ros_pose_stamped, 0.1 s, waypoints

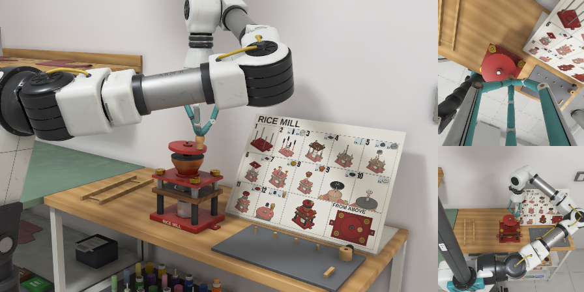R 421 -273 248, 0 0 -100, -11 -99 0, 0, tips 0 -4 200, 4 4 200, -6 4 200. Base. Camera -531 -906 471, 83 50 -22, 52 -85 2
pose: {position: {x: 0.4209, y: -0.2729, z: 0.2484}, orientation: {x: 0.998, y: -0.057, z: 0.000, w: 0.000}}
gripper: {position: 0.0000}
thumb: {thumb_x: 0.0000, thumb_y: -0.0042, thumb_z: 0.2001}
index: {index_x: 0.0043, index_y: 0.0038, index_z: 0.2004}
middle: {middle_x: -0.0057, middle_y: 0.0036, middle_z: 0.1998}
base: {forward: 0.0000, left: 0.0000, turn_left: 0.000}

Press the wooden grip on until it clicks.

pose: {position: {x: 0.4203, y: -0.2757, z: 0.2404}, orientation: {x: 0.998, y: -0.058, z: -0.002, w: -0.008}}
gripper: {position: 0.0005}
thumb: {thumb_x: 0.0000, thumb_y: 0.0010, thumb_z: 0.1982}
index: {index_x: -0.0041, index_y: -0.0012, index_z: 0.1969}
middle: {middle_x: 0.0019, middle_y: -0.0009, middle_z: 0.1966}
base: {forward: 0.0000, left: -0.0003, turn_left: 0.000}
